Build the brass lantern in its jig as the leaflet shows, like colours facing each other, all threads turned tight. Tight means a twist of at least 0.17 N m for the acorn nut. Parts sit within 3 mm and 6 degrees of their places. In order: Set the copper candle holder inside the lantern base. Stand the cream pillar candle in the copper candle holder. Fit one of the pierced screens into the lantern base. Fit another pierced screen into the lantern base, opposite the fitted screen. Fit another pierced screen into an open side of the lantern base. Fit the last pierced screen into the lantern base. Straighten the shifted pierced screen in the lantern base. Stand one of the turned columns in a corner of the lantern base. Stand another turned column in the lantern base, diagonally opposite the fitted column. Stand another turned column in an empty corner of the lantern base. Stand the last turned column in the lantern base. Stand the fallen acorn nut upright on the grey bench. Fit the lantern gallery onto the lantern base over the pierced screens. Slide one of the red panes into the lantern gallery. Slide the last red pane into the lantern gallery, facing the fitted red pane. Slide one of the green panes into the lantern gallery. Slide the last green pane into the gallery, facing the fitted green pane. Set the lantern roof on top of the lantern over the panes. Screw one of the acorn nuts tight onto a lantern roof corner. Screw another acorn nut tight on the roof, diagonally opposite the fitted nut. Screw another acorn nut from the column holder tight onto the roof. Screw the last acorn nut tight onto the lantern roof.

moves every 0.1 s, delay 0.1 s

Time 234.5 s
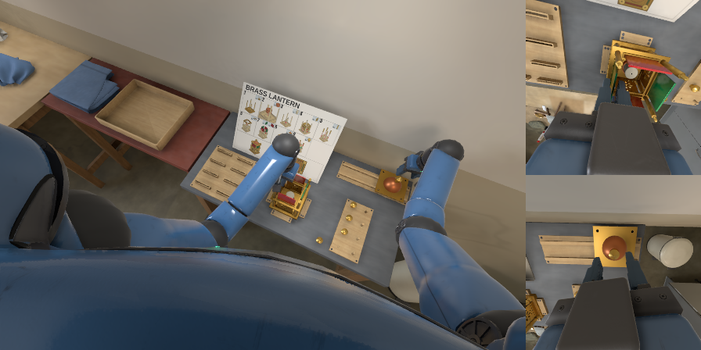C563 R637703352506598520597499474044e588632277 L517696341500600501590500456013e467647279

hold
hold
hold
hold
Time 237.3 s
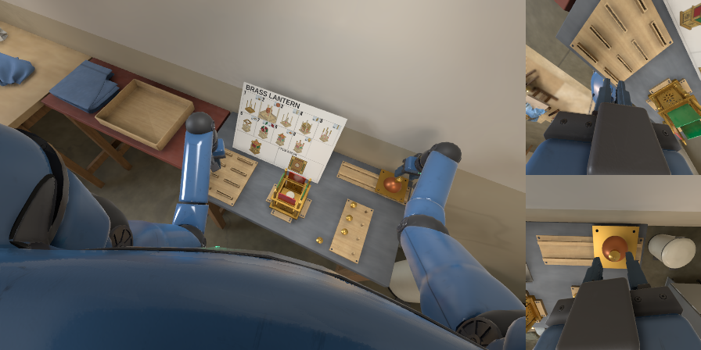C563 R637706352505598520597500474044e589631277 L457691354501600499599499516013e453649277

hold
hold
hold
hold
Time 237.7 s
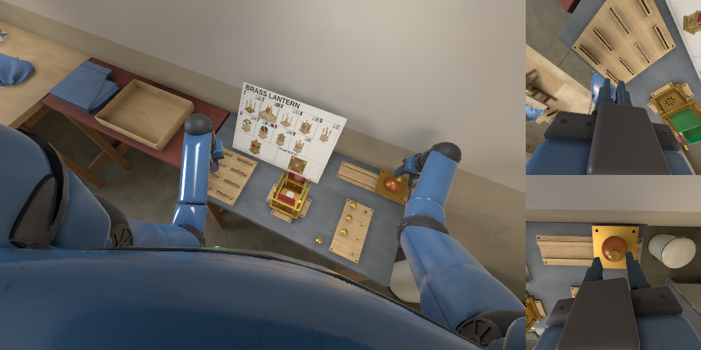C563 R637706352505598520597500474044e588631278 L455692355500600500599500517013e452649276

hold
R500500500
hold
hold
R500506500
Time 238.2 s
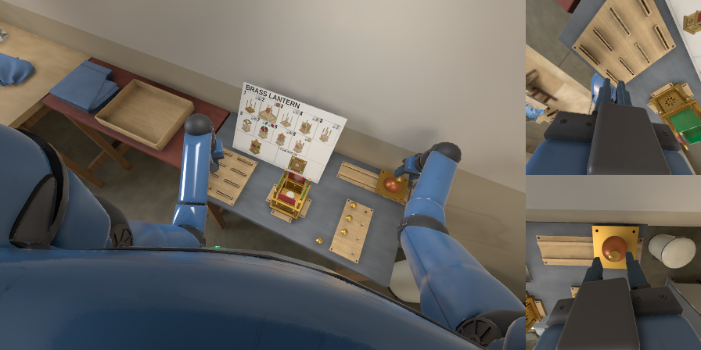C563 R637706352505598520597500474044e588631278 L456692355500600500599500517013e452649276

R500513499
R500517499499501500500
R501518500
R500517500
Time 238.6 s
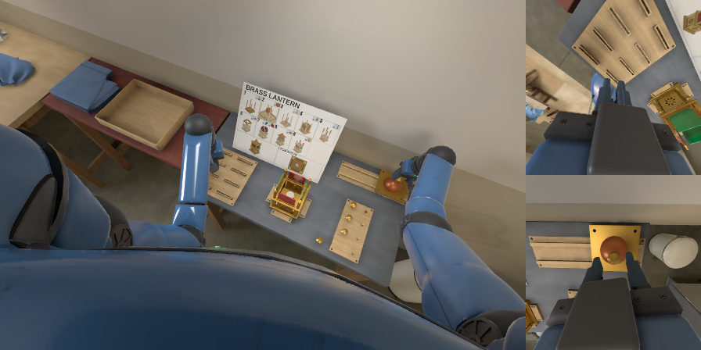C563 R637712352505598519596500474044e590630279 L456692355500600500599500517013e452649276

R500514499
R500507500
hold
hold
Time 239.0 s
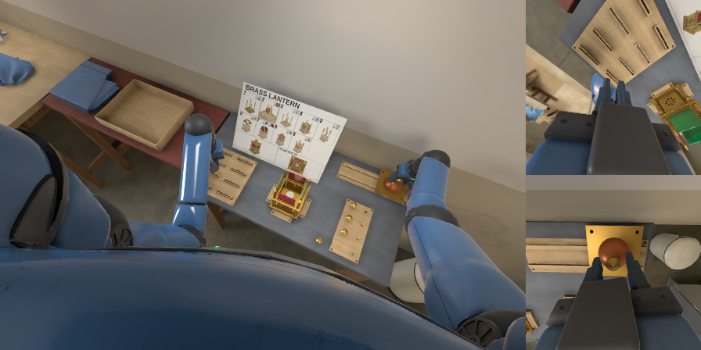C563 R637717352505598519596500474044e591627282 L456692355500600500599500517013e452649276

R500499500500500499460
R500500500500500500460
R500500500500500500460
R500499500500500500460
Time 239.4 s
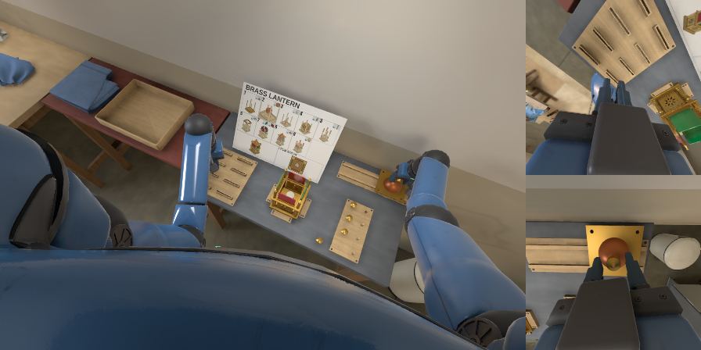C563 R637717352505598519596500474035e591627282 L456692355500600500599500517013e452649276

R500500500500500500473
hold
hold
hold
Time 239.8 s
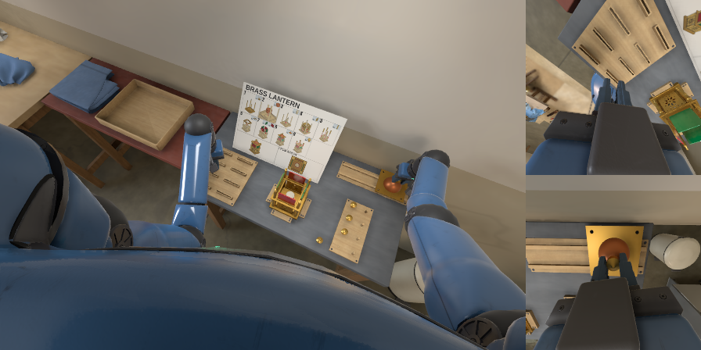C563 R637717352505598519596500474024e592627282 L456692355500600500599500517013e452649276

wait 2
R496494499
R489487498
R478478498
R466470496
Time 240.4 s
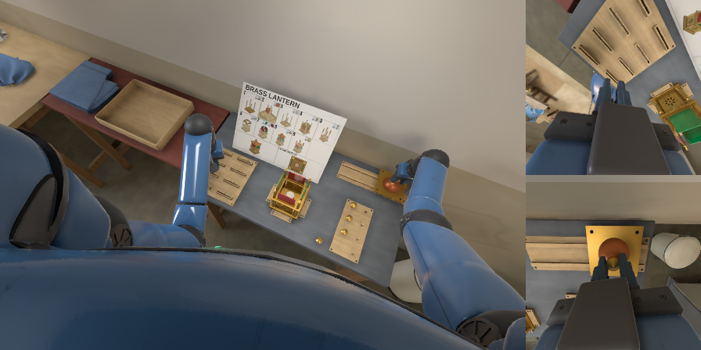C563 R635715351505598518596500473024e588630279 L455692355500600500599500517013e452649276

R459468493
R456469493
R455470493
R455470494
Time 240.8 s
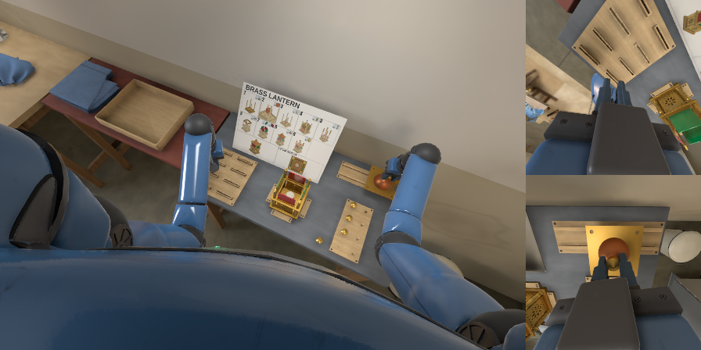C563 R618703349506598518596500473024e576640269 L456692355500600500599500517013e452649276

R455470494
R455470494
R455470494
R454470494
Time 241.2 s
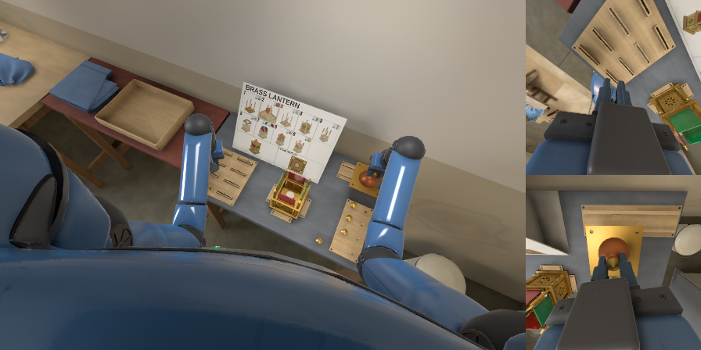C563 R598690346505598518596500474024e566645261 L455692355500600500599500517013e452649276

R453472494
R452474494
R451477493
R450480493
